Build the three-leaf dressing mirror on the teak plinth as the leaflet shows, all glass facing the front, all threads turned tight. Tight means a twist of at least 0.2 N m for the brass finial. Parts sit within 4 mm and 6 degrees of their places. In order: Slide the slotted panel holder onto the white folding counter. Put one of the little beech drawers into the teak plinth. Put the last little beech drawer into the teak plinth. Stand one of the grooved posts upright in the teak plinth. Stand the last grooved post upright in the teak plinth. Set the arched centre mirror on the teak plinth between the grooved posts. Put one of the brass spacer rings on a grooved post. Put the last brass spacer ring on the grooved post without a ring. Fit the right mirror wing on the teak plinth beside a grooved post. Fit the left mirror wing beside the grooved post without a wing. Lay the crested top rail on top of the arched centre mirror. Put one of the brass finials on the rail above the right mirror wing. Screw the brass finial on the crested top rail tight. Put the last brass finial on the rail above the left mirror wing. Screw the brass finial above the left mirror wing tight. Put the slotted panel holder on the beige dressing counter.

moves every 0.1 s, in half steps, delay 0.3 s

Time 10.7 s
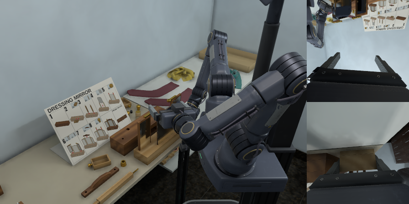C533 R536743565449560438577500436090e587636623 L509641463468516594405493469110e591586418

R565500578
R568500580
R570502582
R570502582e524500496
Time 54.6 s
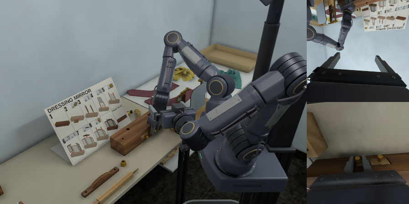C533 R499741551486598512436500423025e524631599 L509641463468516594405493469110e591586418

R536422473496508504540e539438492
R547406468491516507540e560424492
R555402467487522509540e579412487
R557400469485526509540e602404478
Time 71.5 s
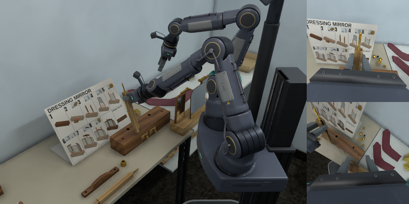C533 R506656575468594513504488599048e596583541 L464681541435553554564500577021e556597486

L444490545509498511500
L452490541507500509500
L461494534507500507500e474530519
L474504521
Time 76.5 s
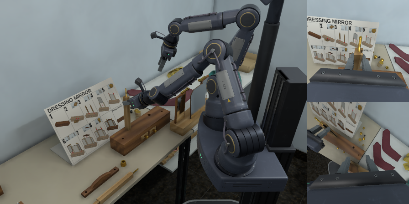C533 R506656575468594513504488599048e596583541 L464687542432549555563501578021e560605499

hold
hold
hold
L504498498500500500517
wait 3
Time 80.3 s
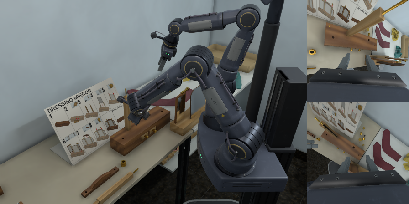C533 R506656575468594513504488599048e596583541 L483696518509578562557445561048e532598459

L490542433473572517500
L486546435476570524500
L484550435481570530500
L484550437483568534500
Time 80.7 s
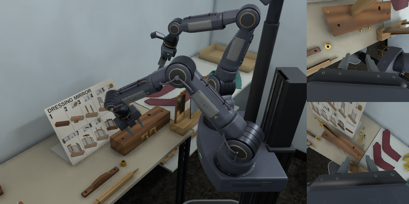C533 R506656575468594513504488599048e596583541 L480703503538588527580454538048e522610468

L482546437483568536500
L480546440483568534500
L481546442483568534500e522492524
L481546446483562532500
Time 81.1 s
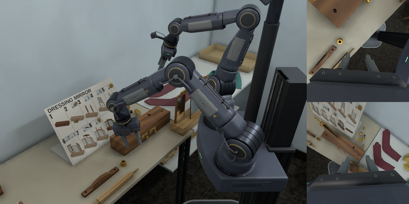C533 R506656575468594513504488599048e596583541 L476713489524597496597476496048e523611472

L482544453486552527500
L485542465490538519500
L490540475495520511500
L493532487
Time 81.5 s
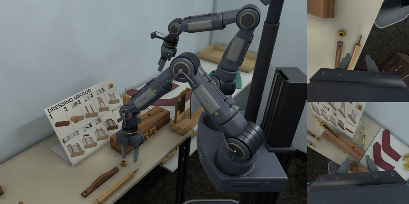C533 R506656575468594513504488599048e596583541 L471724476493597478587495451048e527609477

L497516494500500502500
hold
L504498498
hold
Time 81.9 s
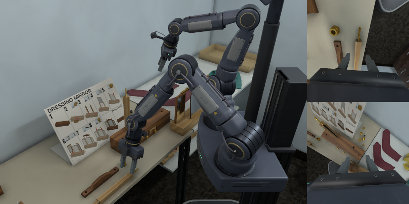C533 R506656575468594513504488599048e596583541 L469732471481595476577500436048e525613479

L500506496
L497522494
L493538493
L491548489
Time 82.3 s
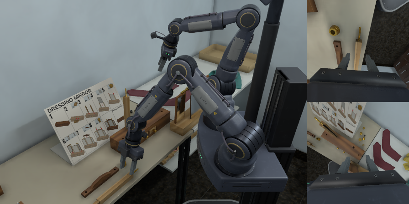C533 R506656575468594513504488599048e596583541 L468733471480595476577500436048e525613479

L493548487
L493538491
L497522492
L500508496
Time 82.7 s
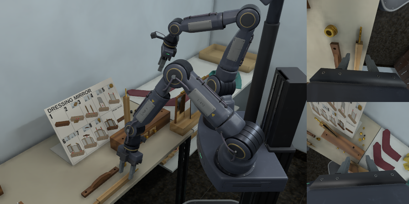C533 R506656575468594513504488599048e596583541 L467740469480595476577500436048e520618480

hold
hold
L502498500500500500460
L502498500500500500460
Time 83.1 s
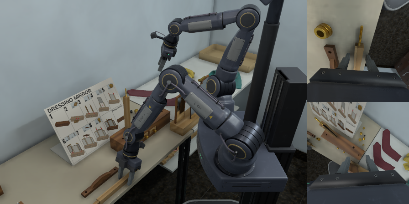C533 R506656575468594513504488599048e596583541 L466746468480595476577500436048e517623480

L500500500500500500460
hold
L502498498500500500467
hold
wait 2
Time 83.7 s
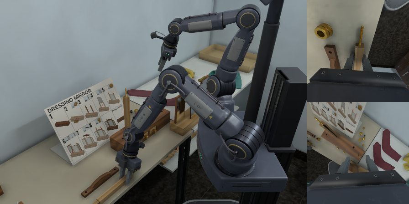C533 R506656575468594513504488599048e596583541 L465746468480595476577500436022e517623481

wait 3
R521482512502500500500 L502472500
R541462528504502498500 L500444502502498502500
R558446539508504495500 L497416514513492509500
R564440544510504495500 L495400529523484514500e545426464
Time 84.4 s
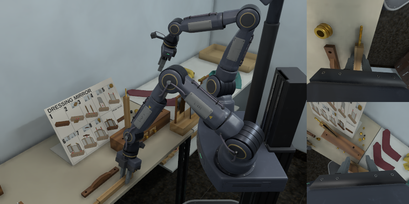C533 R506656575468594513504488599048e596583541 L466746468480595476577500436021e517623480

R556450537508504495500 L488398549534478517500
R539466527 L488410563540476516500
R517482514 L493418573544474516500
R506494503502500500500 L501424576546474516500
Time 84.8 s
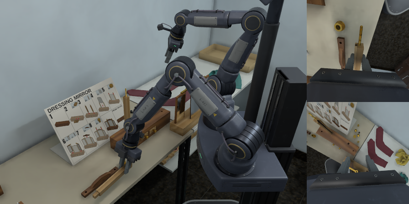C533 R516646583470594518505483598048e602585534 L465730471476596484580510441021e524610474

L508428582549472514500
L516432581551470511500
L522436582553470509500
L528442584553470507500
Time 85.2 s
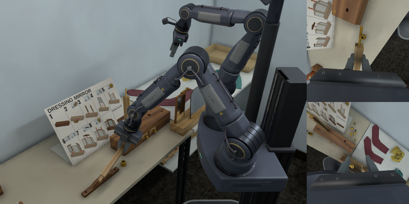C533 R521642586472594520506481598048e604585533 L463712486465593508587535465021e533599464

L534448583553470505500
L538450585553470503500
L540452583548470502500
L542454584546472502500
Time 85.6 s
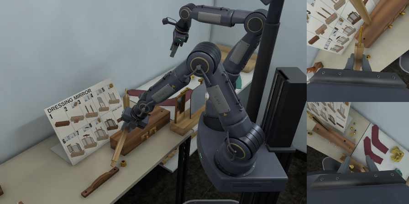C533 R521642586472594520506481598048e604586533 L467698504454582534588548502021e539593456

L546452588544474502500e509498513
L548452588544474500500
L552462590540476500500
L555474593538478500500
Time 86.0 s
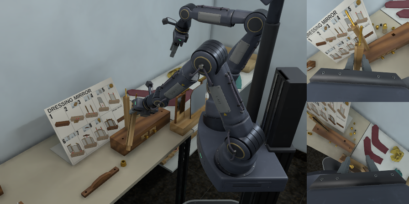C533 R521642586472594520506481598048e604586533 L476687526442563551581540543021e543591456

L544476602536482499500
L526472610534484499500
L516472611532488499500
L516478605528492499500
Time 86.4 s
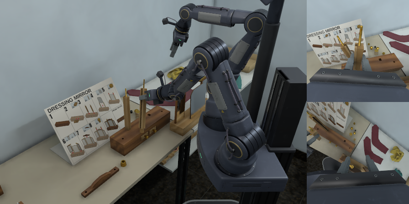C533 R521642586472594520506481598048e604586533 L487679546432547556571523566021e545593468

L513502579524494500500
L509528553518496500500
L504540524510500501500
L503538506
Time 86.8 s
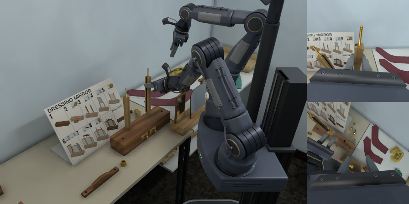C533 R521642586472594520506481598048e604586533 L490675567428536559565508575021e545597479

L502522498
hold
hold
L502498496
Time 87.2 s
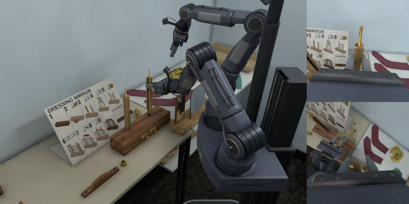C533 R521642587472594520506481598048e604586533 L491682575427530561564501577021e541605488

hold
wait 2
L502500498
L500504498502500500500
L498506498
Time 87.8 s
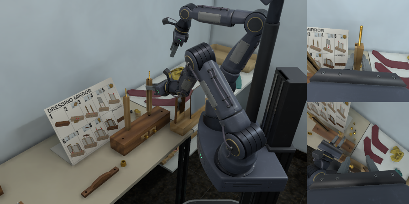C533 R521642587472594520506481598048e604586533 L491683574427531561564501577021e541606489

L500508498
L502510498
L502510498
L502508498
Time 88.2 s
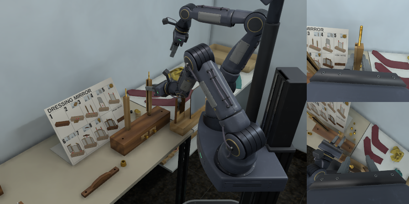C533 R521642587472594520506481598048e604586533 L491685575427530561564501577021e540606489

L502508498
L502508498
L502508498
L502510498
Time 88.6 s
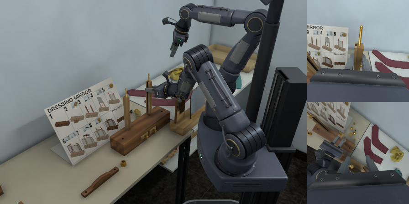C533 R521642587472594520506481598048e604586533 L491687575427530561564501577021e539608490

L502510498
L502508498
L502508498
L502506498
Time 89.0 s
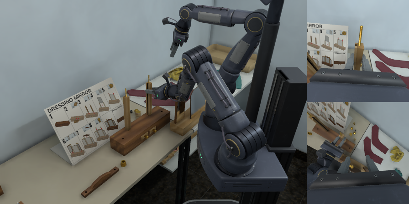C533 R521642587472594520506481598048e604586533 L491690575427530561564501577021e539609491

L502498498
hold
hold
hold
hold
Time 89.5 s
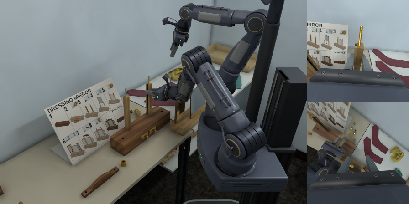C533 R521642586472594520506481598048e604586533 L491691575427530561564500577021e538610492

hold
L502498498500500500517
hold
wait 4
R520512500498494498482 L520490480
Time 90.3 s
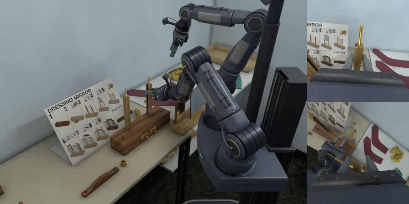C533 R521642587472594520506481598048e604586533 L491691575427530561564501577035e538610492

R541528504496484496500 L542480460
R561546508493472495500 L558470432
R576556513491462493500 L556466408
R580560513487454491500 L536466388
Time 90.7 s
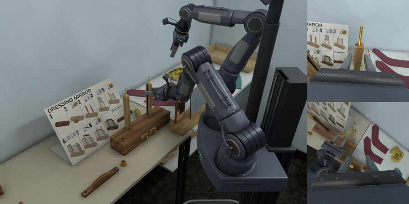C533 R522643587472594519504482598048e605586533 L492690573427530561564501577038e539609491

R579562511485448491500e521506528 L514466374
R577558509485448493500e513502529 L502470371
R577558511486448495500e509502533 L500470369500498498500
R580560513486448499500e503500538 L502470371501500494500
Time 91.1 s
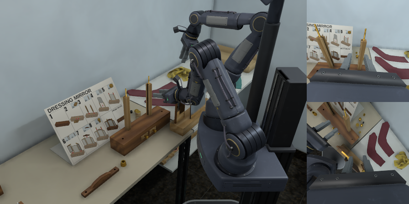C533 R537655590473596504477489597030e612588537 L503683555427530561565501576038e544598479

R577562511486450501500 L502472373503504490500
R560566502488458501500 L503474377498510482500
R538570495490468503500 L505476381492514479500
R517560488494480501500 L505478377478510484500
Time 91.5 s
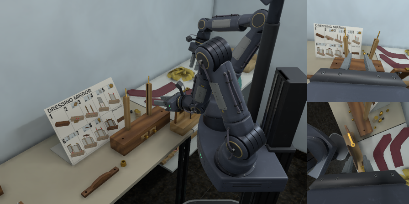C533 R554668593478596483441500581030e614589544 L503677528428531562565499576038e547589456

R503540488498492500500 L503482381465502491500
R499520494 L501484401465498495500
R500506500 L501488426473498494500
R500500500 L500490438477498494500
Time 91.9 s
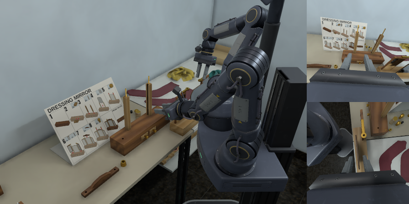C533 R563682592482594470423505564030e611588553 L504672502437544564570496571038e567585422

L500488432475496492500
L499484408467492489500e586510516
L502482387460488484500
L505482381460486480500
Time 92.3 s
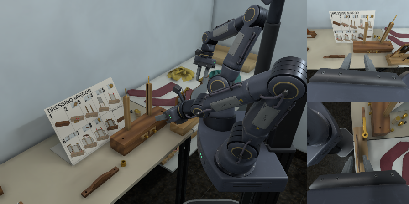C533 R563685591482594470423505563030e610587555 L505669484439559553569508571038e588587412

L505480377462484479500
L505478377464484477500
L505478377468484475500
L505478375470482477500
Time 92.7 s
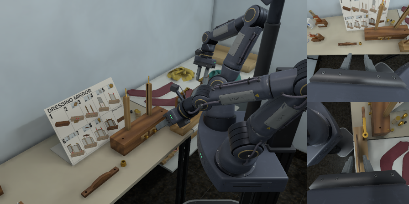C533 R563685591482594470423505563030e610587554 L506665462444577529566520573038e605590416

L505478379474482478500
L504478389478486480500
L503480405482488484500
L502486432489492489500
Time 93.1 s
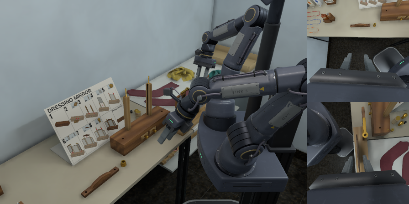C533 R563685591482594470423505563030e610587554 L507661435456590503561527575038e608589420

L500492458493496495500
L498496480
hold
hold
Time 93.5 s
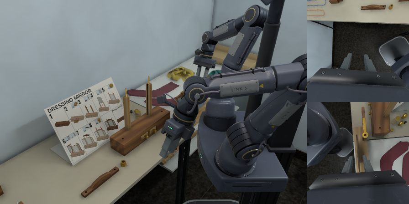C533 R563685591482594470423505563030e610587554 L509656415468594488558530576038e604588421

L500500500
hold
R498500500 L500500500
L498502502
R498500502
hold
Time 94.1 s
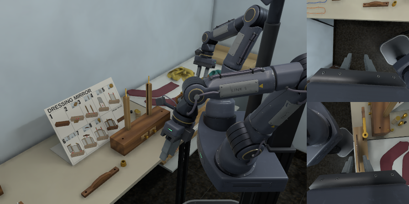C533 R563685591482594470423505563030e610587554 L508656412468594486557530576038e604588421

R500500500
hold
R498506496
R495522492
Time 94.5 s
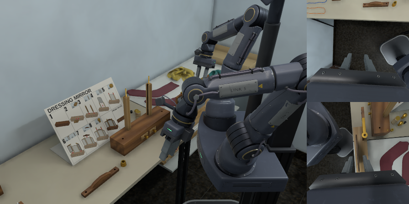C533 R562685591482594470423505563030e610587555 L508656413468594486557530576038e604588421

R493540487500500498500
R488552483
R488552481
R491542485
R495528490498500500500
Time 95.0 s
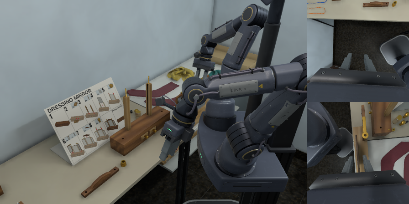C533 R561690590482594470423505563030e607587557 L508656413468594487557530576038e604588421

R498512496
hold
hold
R502500500502500500470
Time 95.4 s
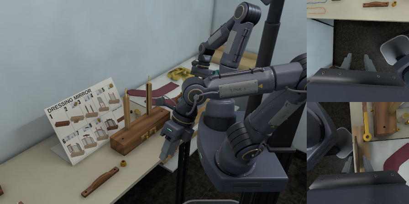C533 R559699587483594469423506563030e600586563 L508656413468594487557530576038e604588421

hold
hold
hold
hold
